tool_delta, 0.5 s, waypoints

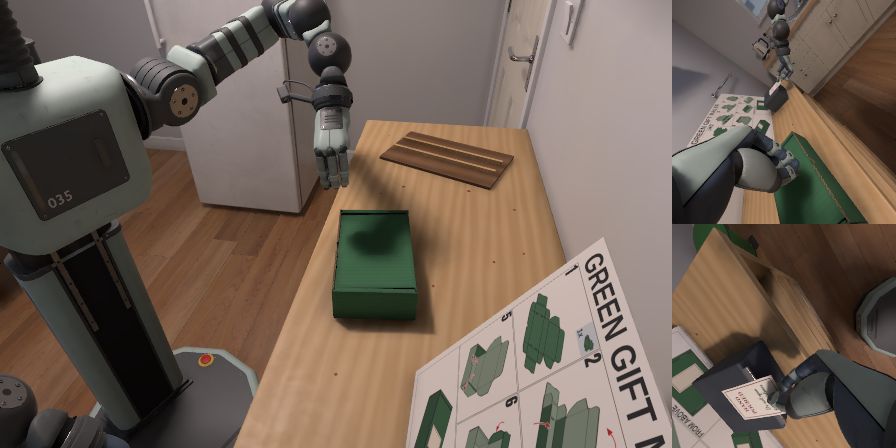R -138 444 149, 98 15 -14, -14 99 5, 0, tips 12 32 104, 14 42 105, 5 37 58, -8 34 52. L -23 367 603, 5 100 -7, 2 7 100, 0, tips 12 -36 104, 19 -42 105, 4 -41 105, -10 -43 102. Base. Camera 1399, -2 60 80, 100 4 0

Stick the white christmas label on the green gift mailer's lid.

R489478442499499500501t500507498i501493497m500501497r500501497 L501500499500500500500t500499499i500502500m500501500r500500500 B500500500
